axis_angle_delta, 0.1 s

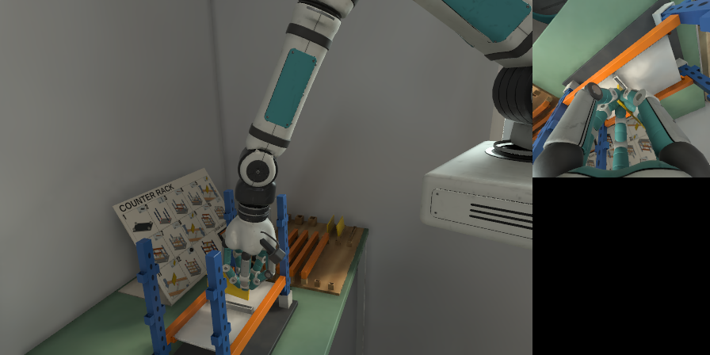R 464 308 980, 15 7 -99, 92 36 17, 8, tips 0 -13 145, 8 -4 147, 7 8 145, -8 9 145, -8 -3 146. Base. Camera -13 699 1368, 69 -67 -26, -71 -71 -5

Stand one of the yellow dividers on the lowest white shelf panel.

position: -0.1 -0.1 -0.5; rotation: 0.99 0.17 -0.02 1.3; gripper: 0.0; thumb: 0.0 1.1 -0.7; index: -1.0 0.4 -0.6; middle: -1.2 -1.3 -1.1; ring: 1.2 -1.2 -1.1; little: 1.0 0.3 -0.6
